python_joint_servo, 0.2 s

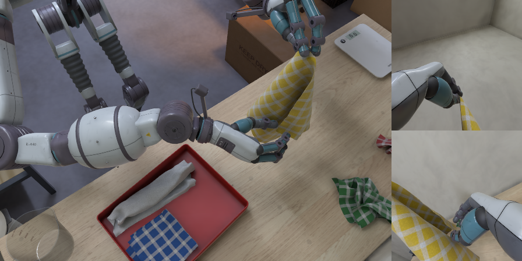R joints 88 26 -64 97 32 -33 112, 844 170 1065, 13 94 -30, 99 -14 0, 22, tips 21 36 153, 30 79 155, 6 79 154. L joints 134 67 -110 120 -43 -46 134, 807 220 1292, 92 -34 -20, -21 2 -98, 0, tips 19 -51 153, 32 -62 155, 6 -59 154. Torso joints 430. Base. Camera 1067 -233 1790, -41 29 -87, 58 81 0
right.servo_j([1.530, 0.457, -1.108, 1.698, 0.551, -0.578, 1.951])
right.gripper.move(0.022)
right.move_thumb(0.021, 0.036, 0.153)
right.move_index(0.030, 0.079, 0.155)
right.move_middle(0.006, 0.079, 0.154)
left.servo_j([2.332, 1.170, -1.912, 2.094, -0.755, -0.805, 2.335])
left.gripper.move(0.000)
left.move_thumb(0.019, -0.051, 0.153)
left.move_index(0.032, -0.062, 0.155)
left.move_middle(0.006, -0.059, 0.154)
torso.move(0.430)
base.move(0.000, 0.000, 0.000)

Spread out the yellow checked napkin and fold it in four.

right.gripper.move(0.023)
left.move_thumb(0.026, -0.086, 0.137)
left.move_index(0.028, -0.038, 0.144)
left.move_middle(0.007, -0.049, 0.148)
